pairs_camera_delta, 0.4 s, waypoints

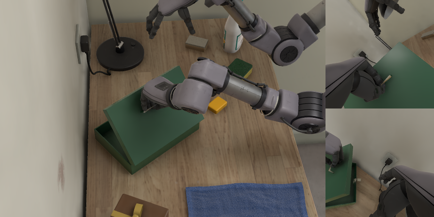R 26 -220 1553, 1 67 74, -100 6 -4, 96, tips 15 -12 123, 26 105 124, 5 106 125, -16 106 122, -40 102 103. L -15 -10 1496, -23 52 82, 56 76 -33, 0, tips 15 -43 123, 21 -50 125, 5 -49 124, -11 -49 122, -28 -48 110. Camera 1262, 0 -67 -74

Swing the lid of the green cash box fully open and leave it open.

R: position x=+0 y=+0 z=+0 rotation rx=+0.0 ry=+0.0 rz=+0.1 | L: position x=+20 y=+12 z=-24 rotation rx=+12.3 ry=-7.2 rz=+6.5 thumb thumb_x=+4 thumb_y=-26 thumb_z=-13 index index_x=-1 index_y=+17 index_z=-8 middle middle_x=+0 middle_y=+5 middle_z=-3 ring ring_x=+1 ring_y=+5 ring_z=-3 little little_x=+0 little_y=+2 little_z=-1
